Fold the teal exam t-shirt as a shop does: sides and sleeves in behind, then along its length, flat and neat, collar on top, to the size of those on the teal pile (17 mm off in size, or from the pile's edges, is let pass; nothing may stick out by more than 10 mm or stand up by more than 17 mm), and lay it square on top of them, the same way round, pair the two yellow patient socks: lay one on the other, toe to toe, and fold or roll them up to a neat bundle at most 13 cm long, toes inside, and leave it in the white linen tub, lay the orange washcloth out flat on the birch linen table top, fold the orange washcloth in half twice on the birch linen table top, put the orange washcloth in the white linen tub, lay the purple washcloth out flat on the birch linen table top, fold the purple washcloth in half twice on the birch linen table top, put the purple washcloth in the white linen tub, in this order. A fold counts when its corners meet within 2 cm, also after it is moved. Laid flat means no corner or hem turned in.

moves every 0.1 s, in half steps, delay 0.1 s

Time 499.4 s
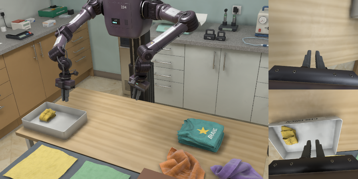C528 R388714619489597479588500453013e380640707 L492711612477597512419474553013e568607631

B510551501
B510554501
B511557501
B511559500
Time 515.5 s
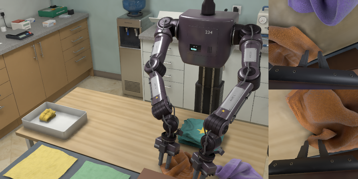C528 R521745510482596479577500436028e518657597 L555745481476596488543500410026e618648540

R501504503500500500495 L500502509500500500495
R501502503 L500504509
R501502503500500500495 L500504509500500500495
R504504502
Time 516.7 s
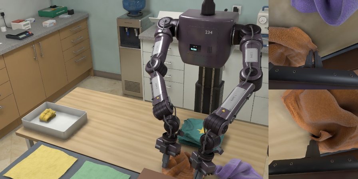C528 R522744509482596479576500436000e520657596 L554745482475596488543500410004e620648539

R499502506
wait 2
R499494506500500500536
R499488508
R497482507
R498476505
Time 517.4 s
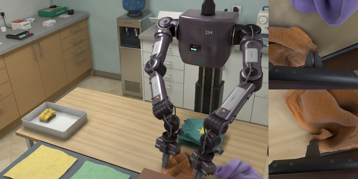C528 R522744509482596479576500436000e518657597 L554745482475596488543500409004e620648539

R498474504
R499476506
R499478506
R498482504
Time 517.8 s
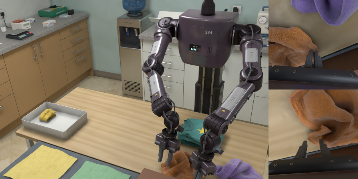C528 R522739509482596479576500436036e516656598 L554745482475596488543500410004e620648539

R498488504
hold
hold
hold
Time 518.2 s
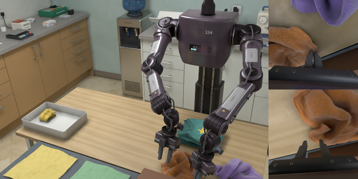C528 R521736510482596479576500435036e515656598 L554745482475596488543500410004e620648539

hold
hold
R502500501
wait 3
R498496504
Re502500495 L502502505e490508502
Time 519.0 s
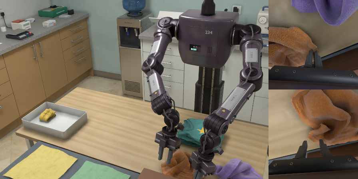C528 R522736509482596479576500436036e515656598 L554745482475596488543500410004e620648539

Re501508494 Le496512498
Re498516495 Le500516496
Re498520495 Le502520495
Re499522493 Le504524495
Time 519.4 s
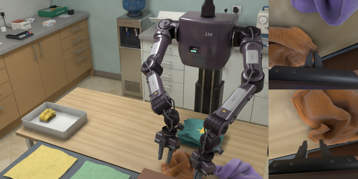C528 R522736509482596479576500436036e514658597 L554745482475596488543500410004e622650538

Re499522493 Le502524495
Re501520494 Le500522496
Re501516492 L502504505e497520497
R500500504e503512493 Le495516498
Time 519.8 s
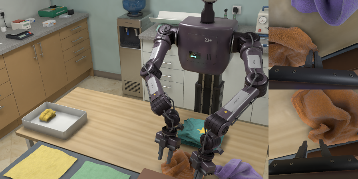C528 R522736509482596479576500436036e513664597 L554745482475596488543500410004e626654536

Re505508493
hold
hold
hold
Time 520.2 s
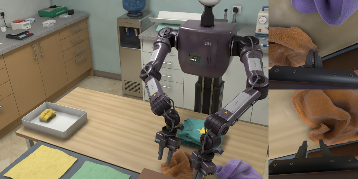C528 R522736509482596479576500435036e512666596 L554745482475596488543500410004e627656535

hold
R497500501501508498500
R493500495502516496500
R493500491503522497500
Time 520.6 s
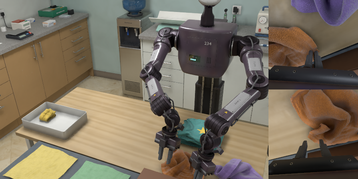C528 R521736509482596479575500434036e513665596 L554745482475596488543500410004e627656535

R494502489503526497500
R496502489502528496500
R495504491502530496500e552470477
R496506494502530496500e552472481
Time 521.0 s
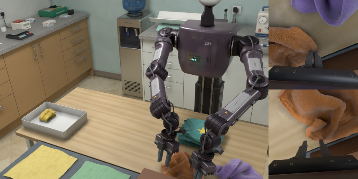C528 R520737506481597485561500421036e521660591 L554745482475596488543500410004e627656535

R499512497503526497500e543478486
R500526500501516498500e526498496
R500538504501508498500e511520505
R500526504
